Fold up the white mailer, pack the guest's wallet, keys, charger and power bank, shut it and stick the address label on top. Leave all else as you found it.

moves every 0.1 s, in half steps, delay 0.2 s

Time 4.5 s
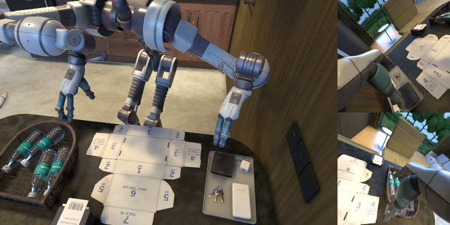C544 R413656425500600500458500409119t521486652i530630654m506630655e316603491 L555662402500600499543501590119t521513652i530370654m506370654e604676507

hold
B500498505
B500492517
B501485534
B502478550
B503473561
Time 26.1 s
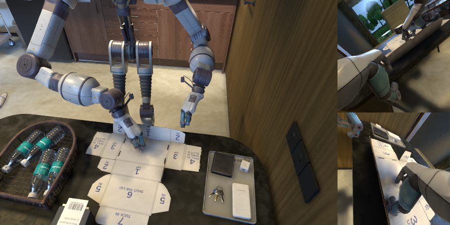C544 R461722430501600500564499424031t523522635i524593636m508555593e338656494 L524718459492598480534521592027t524474633i525409635m509446593e550668605

R497524503
hold
Rt501500502i500502503
Ri499502503
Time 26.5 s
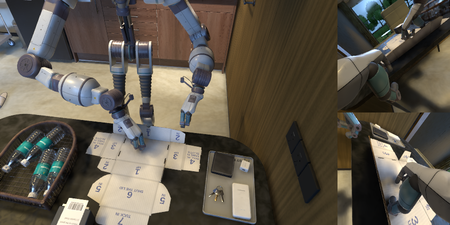C544 R461722430501600499564499423031t523523634i524593636m508555593e338656495 L524718460493598480534521592027t524474633i525409635m509446593e549668606

Rt501499502
Rt501499502i499503503 L501498496
hold
hold
Rt501499502i499504503 L500502498
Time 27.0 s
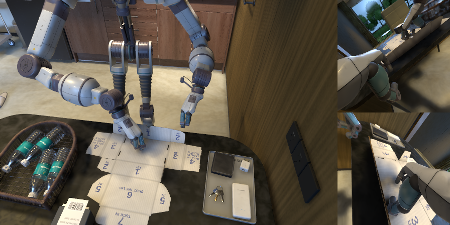C544 R461722430501600499564499423031t523523635i524593636m508555593e338657495 L524718459493598480534521592027t524474633i525409635m509446593e550668606

Rt501499503
Rt502499503i499504504 L501500496
Ri499505504 L508500488500504500500
L514502480500508500500
L511502483
Rt502498502
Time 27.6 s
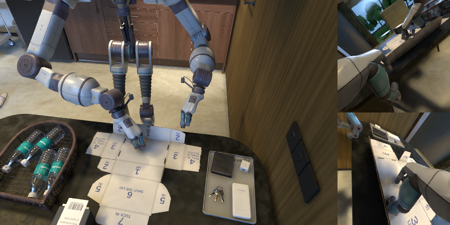C544 R461722430501600499564498423030t523523636i524593637m508555593e338656495 L525717458492598480536521591027t524474633i525409635m509446593e553667603

Ri499506503
hold
R498526502i499507503 L501500494
L498502472
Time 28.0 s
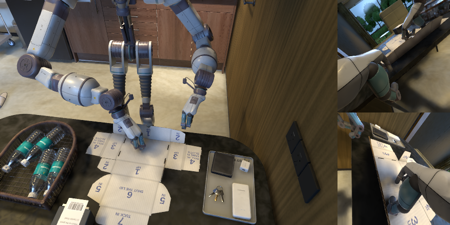C544 R461722430501600499564498424031t524523636i524593637m508555593e337656495 L526717457492598480537521590027t524474633i525409635m509446593e554667603

L492504446
Rt502497502 L489502433
L486500431502502500500
Ri498508503 L481496433504502499500
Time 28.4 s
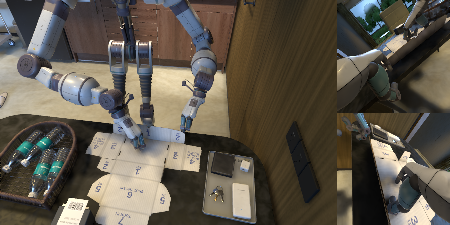C544 R461722430501600499564499423031t523523636i524593637m508555593e337656495 L524718448492598480537521590027t524475633i525409635m509446593e554670594

L473494436508500498500i500499500e483528426
Rt503497501 L462490441509498496500e473530426
L454490449513498493500e473528426
L448492462515500493500e474524430
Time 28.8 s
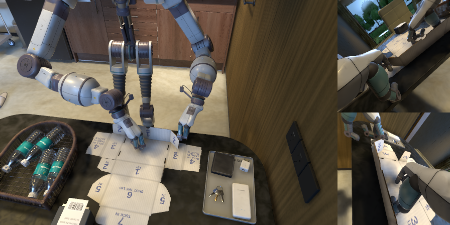C544 R461722430501600499565499424031t523523636i524593637m508555593e337656495 L519716436493599485537517591027t524475633i525409635m509446593e551676578

Ri498509503 L441494476517500492500
L441496495517502492500i500500499
Ri498510503 L444498507517506492500
Rt502497502 L459502507517516492500
